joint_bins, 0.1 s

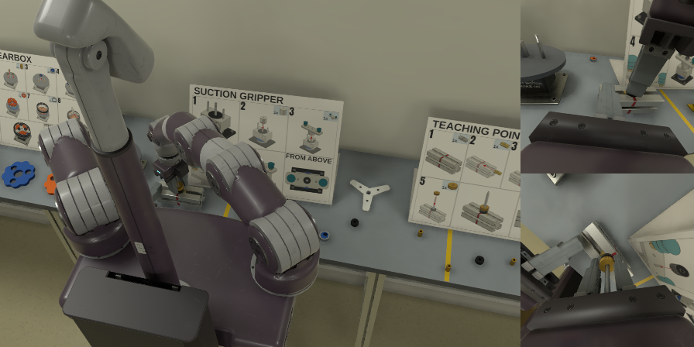R joints -47 82 16 37 0 46 164, 417 198 71, 0 0 -100, 89 -45 0, 26. L joints 40 91 37 81 -49 -96 157, 399 255 61, 96 -17 -23, -18 -98 -1, 0. Torso joints 889. Base. Camera -501 -326 1417, 59 18 -79, 24 -97 -5

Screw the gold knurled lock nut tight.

128 128 128 128 127 127 129 44 128 128 128 128 128 128 128 1 128 128 128 128
